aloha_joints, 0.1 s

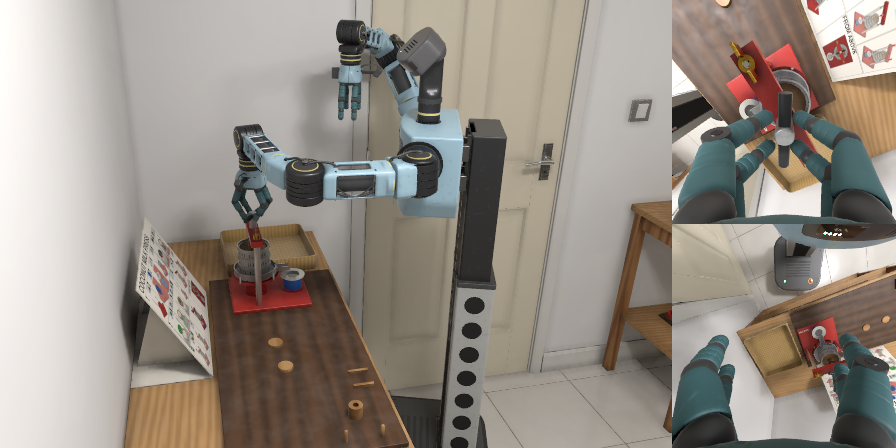R joints 152 43 -99 113 -35 103 163, 281 -131 526, 0 0 -100, 0 100 0, 112, tips 19 -66 131, 19 66 131, -19 66 131, -19 -66 131. L joints 89 24 -82 80 -93 97 46, 528 91 275, 0 0 -100, 99 -17 0, 19, tips 19 17 131, 19 -19 131, -19 -18 131, -19 15 131. Torso joints 776. Base. Camera 87 1698 967, 11 -91 -40, -99 -13 1
[1.547, 0.425, -1.436, 1.400, -1.615, 1.694, 0.803, 0.17, 0.019, 0.017, 0.131, 0.019, -0.019, 0.131, -0.019, -0.018, 0.131, -0.019, 0.015, 0.131, 2.648, 0.758, -1.723, 1.977, -0.614, 1.804, 2.847, 1.00, 0.019, -0.066, 0.131, 0.019, 0.066, 0.131, -0.019, 0.066, 0.131, -0.019, -0.066, 0.131, 0.776, 0.000, 0.000, 0.000]

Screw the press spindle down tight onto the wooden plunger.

[1.545, 0.426, -1.438, 1.399, -1.616, 1.691, 0.791, 0.10, 0.019, 0.012, 0.131, 0.019, -0.015, 0.131, -0.019, -0.013, 0.131, -0.019, 0.009, 0.131, 2.648, 0.759, -1.722, 1.977, -0.614, 1.805, 2.847, 1.00, 0.019, -0.066, 0.131, 0.019, 0.066, 0.131, -0.019, 0.066, 0.131, -0.019, -0.066, 0.131, 0.776, 0.000, 0.000, 0.000]
